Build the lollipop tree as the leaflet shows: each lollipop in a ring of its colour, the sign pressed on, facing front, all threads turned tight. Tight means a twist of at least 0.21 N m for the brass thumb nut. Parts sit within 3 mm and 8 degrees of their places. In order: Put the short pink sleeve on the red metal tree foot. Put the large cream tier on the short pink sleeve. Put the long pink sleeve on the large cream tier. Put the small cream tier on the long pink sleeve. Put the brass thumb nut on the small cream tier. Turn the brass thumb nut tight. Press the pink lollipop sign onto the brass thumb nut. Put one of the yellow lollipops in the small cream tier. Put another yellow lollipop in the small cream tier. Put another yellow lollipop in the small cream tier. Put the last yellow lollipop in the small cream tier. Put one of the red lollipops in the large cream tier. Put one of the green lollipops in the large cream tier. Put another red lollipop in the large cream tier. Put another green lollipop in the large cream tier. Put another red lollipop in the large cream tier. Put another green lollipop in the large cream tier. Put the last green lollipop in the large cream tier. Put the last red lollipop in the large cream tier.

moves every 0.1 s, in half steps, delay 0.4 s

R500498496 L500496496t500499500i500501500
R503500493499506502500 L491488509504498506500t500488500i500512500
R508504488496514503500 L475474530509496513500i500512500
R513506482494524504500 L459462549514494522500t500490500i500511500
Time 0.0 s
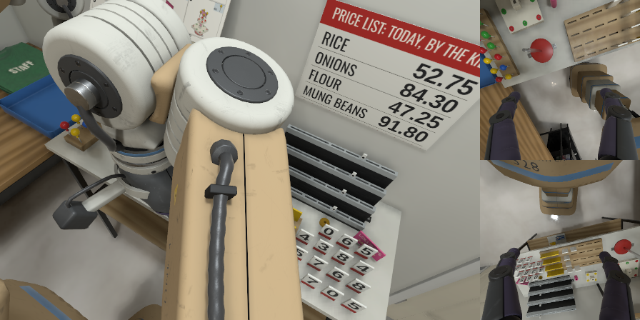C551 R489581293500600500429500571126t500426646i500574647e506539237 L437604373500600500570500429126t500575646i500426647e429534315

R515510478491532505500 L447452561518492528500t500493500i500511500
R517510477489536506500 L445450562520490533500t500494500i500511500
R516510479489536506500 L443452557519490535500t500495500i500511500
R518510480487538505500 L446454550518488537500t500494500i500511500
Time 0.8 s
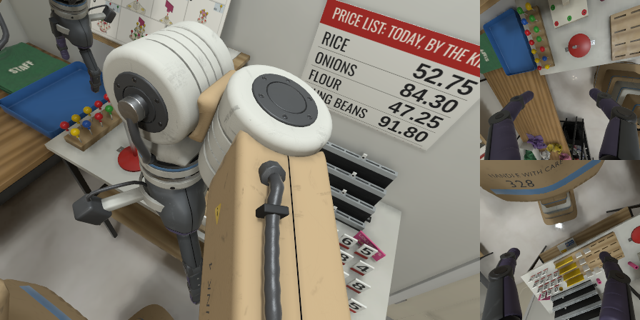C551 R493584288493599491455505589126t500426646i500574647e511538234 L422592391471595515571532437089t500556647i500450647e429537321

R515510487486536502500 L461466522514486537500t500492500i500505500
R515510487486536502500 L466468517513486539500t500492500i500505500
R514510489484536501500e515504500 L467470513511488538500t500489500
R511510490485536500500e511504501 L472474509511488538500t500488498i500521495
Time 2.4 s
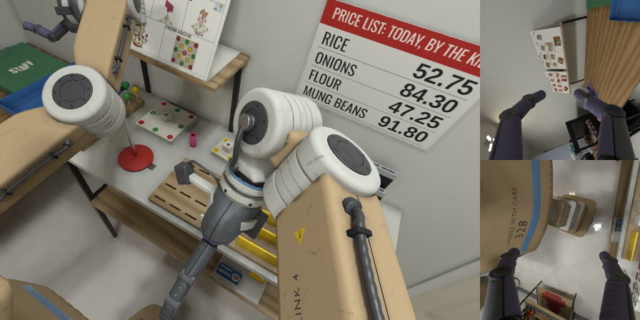C551 R502595283472590468550543575126t500426646i500574647e522542235 L398569403401514510512597477045t500531646i500469647e451571336

R508512502485534495500 L514474460514490537500
R507514499483534494500 L519472454514490537500
R507514499483534494500 L525470450515490538500
R507514499484534497500 L531470442515492538500
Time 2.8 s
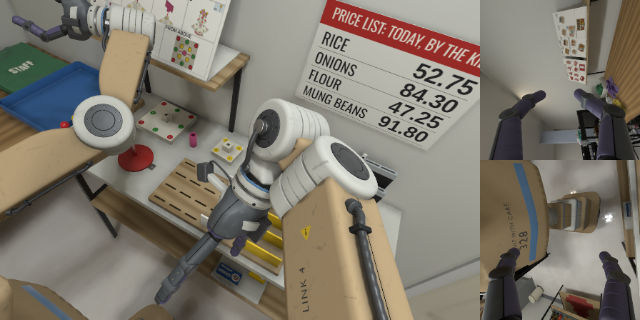C551 R503599284465587465567549555126t500426646i500574647e525545237 L399564399401487501487598484045t500531646i500469647e455585337

R508514502484534497500 L536470437515494538500
R509516500483534494500 L542470429518494537500
R509516500483534494500 L547472423518494537500e476588491
R507514499485534495500 L552478416518494537500
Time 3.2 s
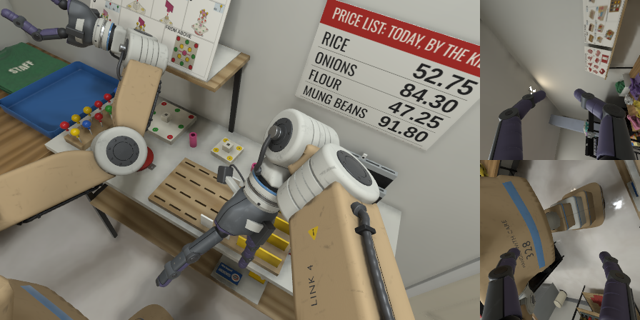C551 R505602285459584463580552530126t500426646i500574647e527547238 L404558390408462492463593493045t500531646i500469647e456600337

R509514500485532495500 L556482413518494537500
R509514500483532494500 L559488411520494538500
R510516502483534494500 L560496409518494537500
R510516502483534494500 L561506407518494537500
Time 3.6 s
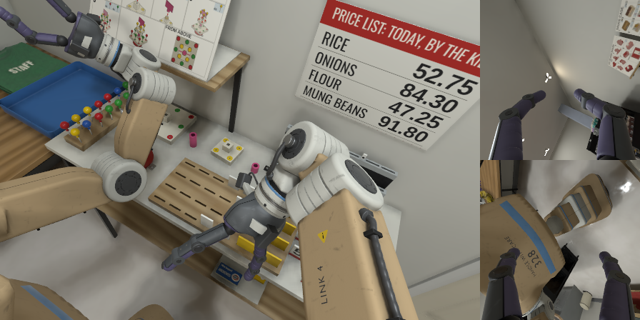C551 R506606286452580464585552503126t500426646i500574647e530550239 L413553376421441484440580502045t500531646i500469647e452620336

R511516501483534494500 L563516403520492538500
R509514500485532495500 L562528405521492536500
R509514500485530495500 L560536409521492536500
R509512500486526496500 L556546413522492534500
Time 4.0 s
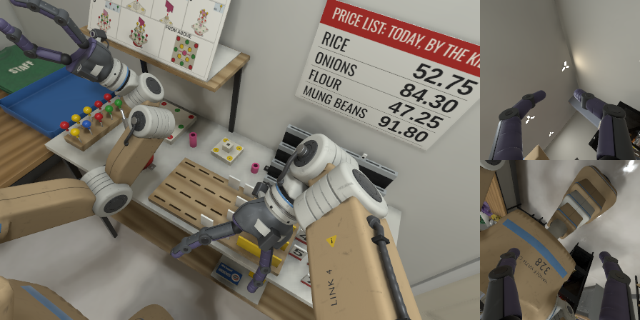C551 R508609287447578466585548476126t500426646i500574647e532552239 L426551358438426474422562509045t500531646i500469647e441636336

R505508498490520498500 L548552421522490532500
R504506497495512497500 L539550434520492529500
R501502498496506498500 L526540453517494521500
R501500498498504499500 L514528469511496514500
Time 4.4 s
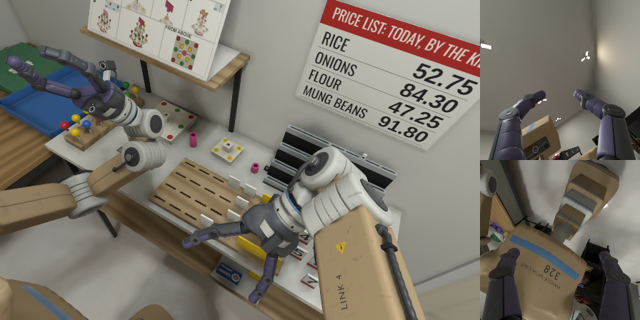C551 R510613288442576470578541452126t500426646i500574647e535554239 L439558339460417462409538513045t500531646i500469647e424646338

L509516480507496508500
L506508487505498504500
L502500492504498502500
hold
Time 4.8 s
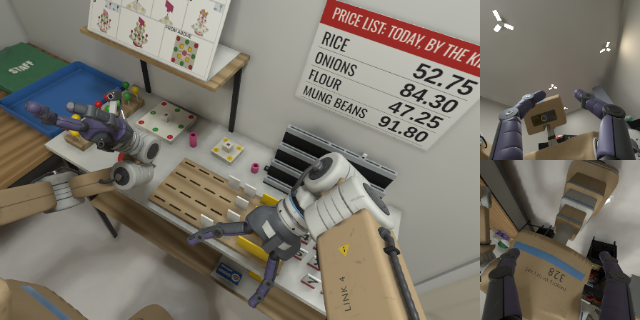C551 R511614288440575471574537444126t500426646i500574647e536555239 L447568327476416451403520512045t500531646i500469647e410649341

L500496496
hold
hold
hold
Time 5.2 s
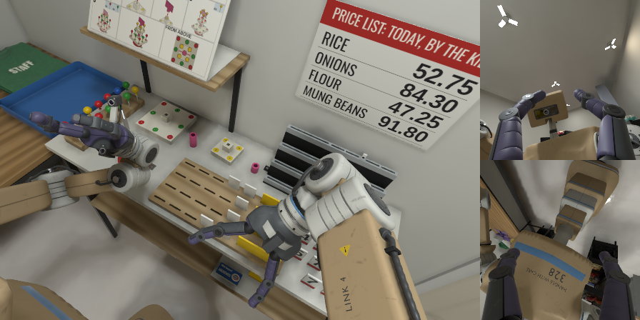C551 R511614288440575472574537444126t500426646i500574647e536555239 L448570326480416449402517511045t500531646i500469647e406648342

R499496493 L499494493
R500496491 L500494491
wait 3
L500496496502500501500
L507494490506506507500
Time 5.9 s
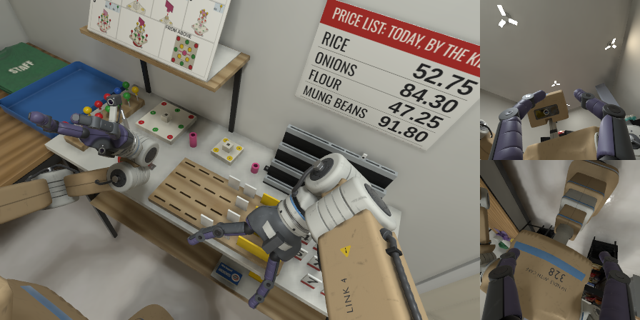C551 R511614288440575472574537444126t500426646i500574647e537555238 L448569325480416449402517511045t500531646i500469647e406648343

L523488480512520521500
L542482467522534539500
L563482450532546559500e498448543
L582492437539554582500e490428555
L596514432542554603500e477414558
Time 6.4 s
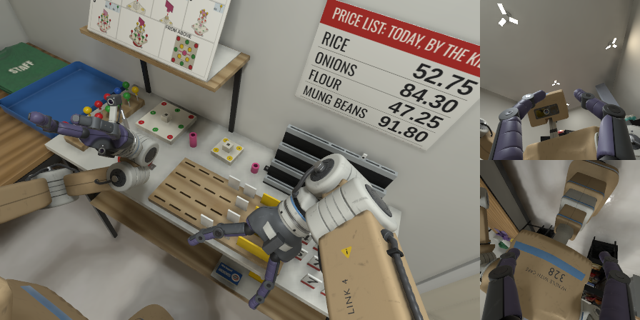C551 R511614288440575472574537444126t500426646i500574647e537555238 L448569325480417448402515513045t500531646i500469647e406647343

L603546435543548626500e464400558
L600582452541534640500e452392551
L592618483535518653500e439388540
L571646522526498658500e428388526
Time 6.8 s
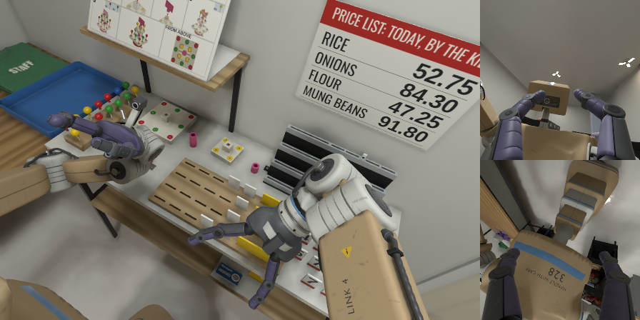C551 R511614288440575472574537444126t500426646i500574647e537555238 L460567316493424436413473541045t500531646i500469647e405638351

L542660561515478653500e417396512
L508662592506462644500e419410500
L475650610497452629500e421430490
L453630610491446609500e425442481
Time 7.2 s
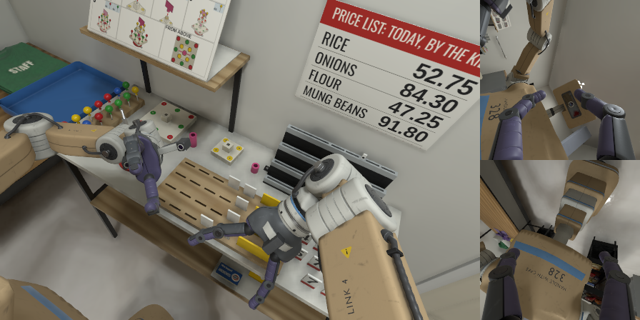C551 R511614288440575472574537444126t500426646i500574647e537555238 L482583305531457415486410541046t500531646i500469647e397618361

R500498496 L441608598487448589500e438462478
L440580576488456567500e450476484
L452554551491468547500e468486487
L472528527495480529500
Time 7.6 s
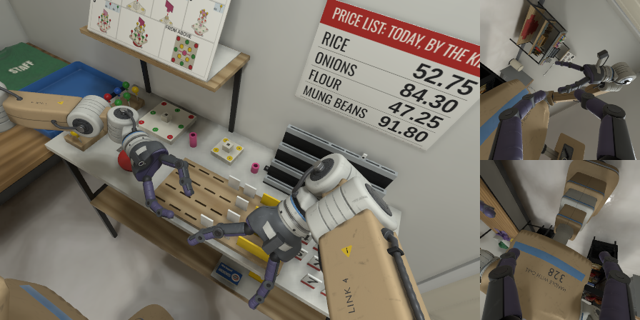C551 R511614288440575472574537444126t500426646i500574647e537554238 L486617323565511425562435544046t500531646i500469647e380600362

L487512509
hold
hold
L502496496500500500500
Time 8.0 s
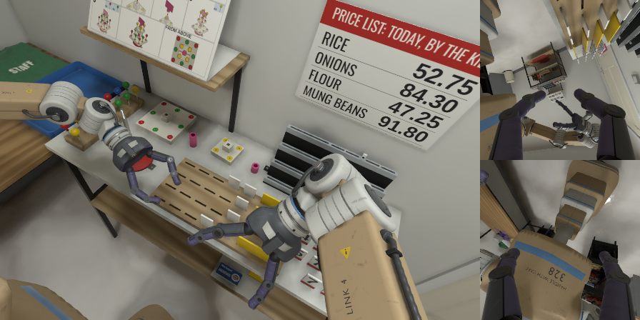C551 R511614288440575472574537444126t500426646i500574647e537555238 L475636340573541445567474570046t500531646i500469647e369595358

hold
B504498504
B511495512
B521491521
B529488529
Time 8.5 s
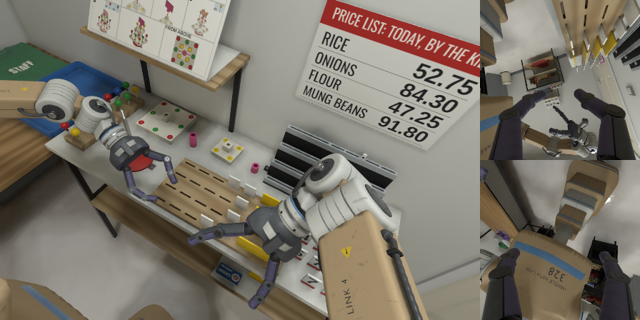C551 R511614288440575472574537444126t500426646i500574647e537555238 L473638342573545448565479572046t500531646i500469647e368594357

B536485536
B540483541
B542483543
B542483544
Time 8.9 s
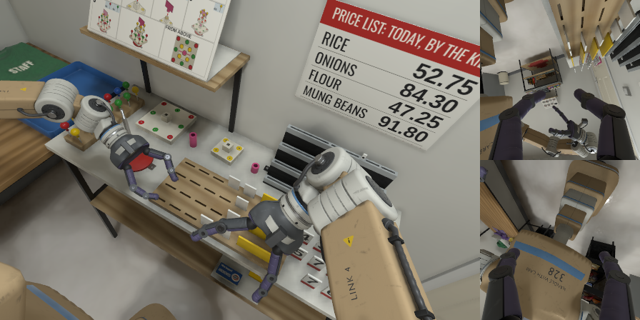C551 R513614291441575470575537446126t500426646i500574647e541555243 L474638344574545450563479575046t500531646i500469647e369594357

B541483543
B538484539
B531487532
B524490524
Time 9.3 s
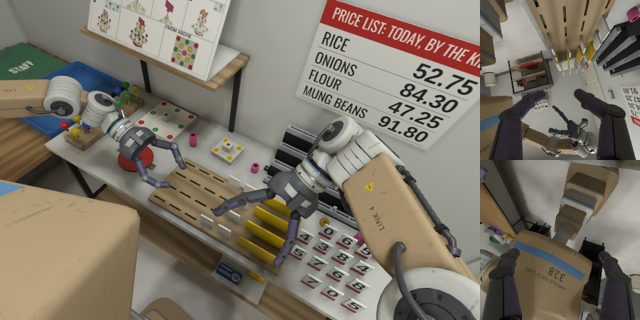C551 R523614306445575463581537455126t500426646i500574647e555555260 L478638354579545458554479581046t500531646i500469647e372594354

B515494516
hold
hold
hold
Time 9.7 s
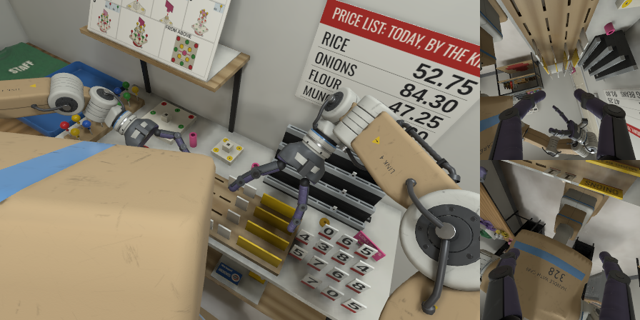C551 R531614321449575457585537464126t500426646i500574647e567555279 L480638364583545467545479587046t500531646i500469647e374594352

hold
hold
hold
hold
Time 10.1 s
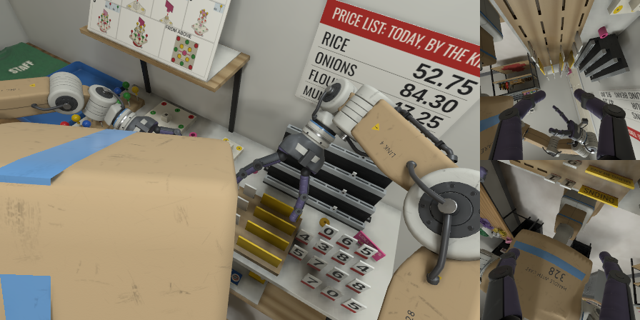C551 R531614324451575456587537467126t500426646i500574647e570554284 L480638366584544470543479588046t500531646i500469647e374594351

hold
hold
hold
R502498496500502500500 L504498497
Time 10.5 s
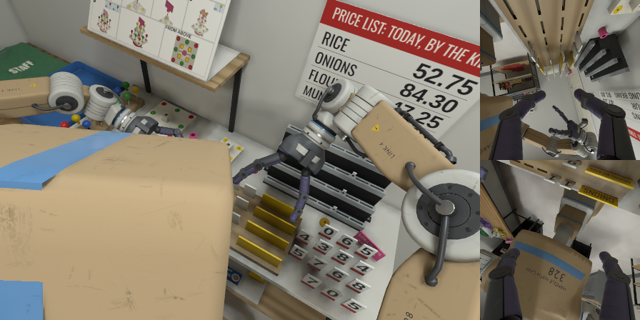C551 R532614325450575456586537466126t500426646i500574647e570555284 L480638366584545470543479588046t500531646i500469647e375594351

R504504497496508498500 L517508506498492504500
R506508501492516494500 L533518513496484509500
R510514502489526490500 L552530522494476513500
R514516504485530489500 L562536529494470517500
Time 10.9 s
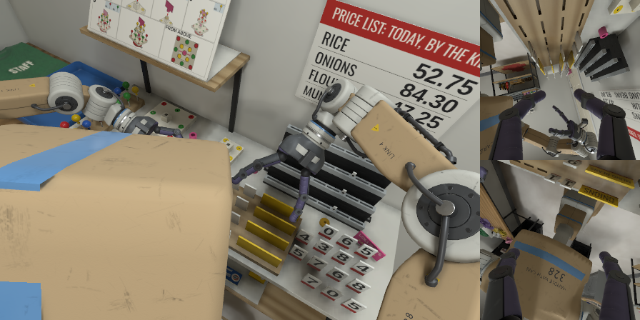C551 R532614325450575456586537466126t500426646i500574647e570555284 L480638366584545470543479588046t500531646i500469647e375594351

R514516504485532489500 L565538530494466517500
R513516506485534489500 L568540529492466516500
R511516505485534489500 L567540531492466516500
R512518503485534489500 L567540531494466517500
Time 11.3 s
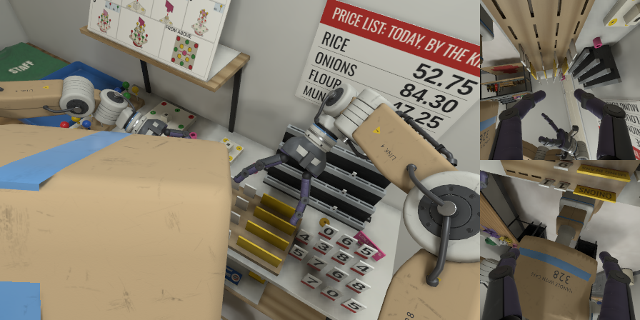C551 R533616325448575458583531453126t500426646i500574647e571556284 L488643370584549478533484593046t500531646i500469647e379594355

R512518503485532489500 L567538531494466517500
R512516503485532489500 L565538530494466517500e593498532
R512516503485532489500 L565538530494466517500
R512516503484534488500 L567540531494466517500
